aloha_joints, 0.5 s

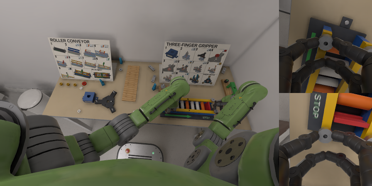R joints 42 -2 35 76 127 139 73, 395 -475 79, 0 0 -100, 98 22 0, 16, tips 19 -16 145, 18 16 145, -18 5 141, -18 -5 141. L joints -48 3 49 48 43 -124 -73, 394 -155 78, 0 0 -100, 97 26 0, 16, tips 18 16 146, 18 -16 146, -18 -5 142, -18 5 142. Torso joints 752. Base. Camera 98 2 800, 47 4 -88, 8 -100 0
[-0.845, 0.047, 0.857, 0.838, 0.752, -2.164, -1.277, 0.13, 0.018, 0.016, 0.146, 0.018, -0.016, 0.146, -0.018, -0.005, 0.142, -0.018, 0.005, 0.142, 0.725, -0.033, 0.607, 1.325, 2.213, 2.433, 1.266, 0.13, 0.019, -0.016, 0.145, 0.018, 0.016, 0.145, -0.018, 0.005, 0.141, -0.018, -0.005, 0.141, 0.752, 0.000, 0.000, 0.000]

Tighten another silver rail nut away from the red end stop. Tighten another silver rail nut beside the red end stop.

[-0.864, -0.009, 0.822, 0.973, 0.798, -2.235, -2.411, 0.01, 0.018, -0.010, 0.132, 0.018, 0.022, 0.124, -0.018, 0.021, 0.125, -0.018, -0.021, 0.125, 0.737, -0.037, 0.500, 1.475, 2.139, 2.522, 2.376, 0.02, 0.019, 0.008, 0.133, 0.018, -0.019, 0.125, -0.018, -0.019, 0.127, -0.018, 0.019, 0.127, 0.753, 0.000, 0.000, 0.000]
